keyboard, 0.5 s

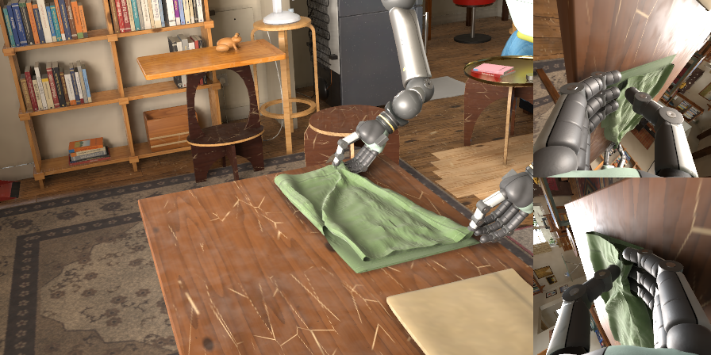R 141 694 1595, -79 57 -23, 54 82 18, 3, tips 0 -11 145, 23 10 147, 0 10 146, -23 11 147. L 390 692 1206, -74 67 -3, -61 -70 -37, 6, tips 0 13 145, 23 -10 146, 0 -11 146, -23 -11 146. Base. Camera 1509, -3 41 91, 100 8 0

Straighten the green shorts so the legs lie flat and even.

R> d20 r6 w6 i1 l1 z20 thumb 0 -9 -1 index 0 8 -1 middle 0 15 2 ring 0 8 0 L> d20 r7 w6 l1 z20 thumb 0 11 0 index 0 -11 0 middle 0 -11 0 ring 0 -11 0
